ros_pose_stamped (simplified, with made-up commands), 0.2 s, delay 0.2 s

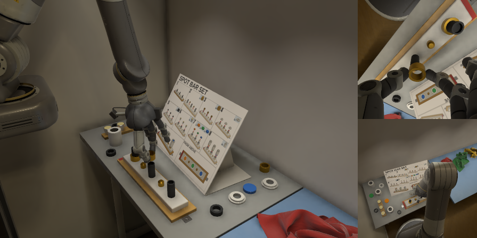R 404 -127 123, 10 -9 -99, 71 71 0, 29, tips 0 -28 176, 30 95 176, 0 25 178, -30 95 176. Camera 76 -922 664, 43 78 -45, 87 -49 -2
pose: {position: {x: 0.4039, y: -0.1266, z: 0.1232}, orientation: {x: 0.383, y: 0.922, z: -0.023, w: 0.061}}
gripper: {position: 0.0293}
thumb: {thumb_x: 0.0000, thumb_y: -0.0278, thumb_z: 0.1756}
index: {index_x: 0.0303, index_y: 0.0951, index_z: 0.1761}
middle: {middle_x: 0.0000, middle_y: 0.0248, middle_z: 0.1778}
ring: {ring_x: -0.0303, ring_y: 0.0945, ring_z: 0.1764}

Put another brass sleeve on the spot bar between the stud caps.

pose: {position: {x: 0.4026, y: -0.1342, z: 0.1230}, orientation: {x: 0.385, y: 0.921, z: -0.026, w: 0.062}}
gripper: {position: 0.0146}
thumb: {thumb_x: 0.0000, thumb_y: -0.0155, thumb_z: 0.1717}
index: {index_x: 0.0303, index_y: 0.0947, index_z: 0.1762}
middle: {middle_x: 0.0000, middle_y: 0.0067, middle_z: 0.1708}
ring: {ring_x: -0.0303, ring_y: 0.0945, ring_z: 0.1758}
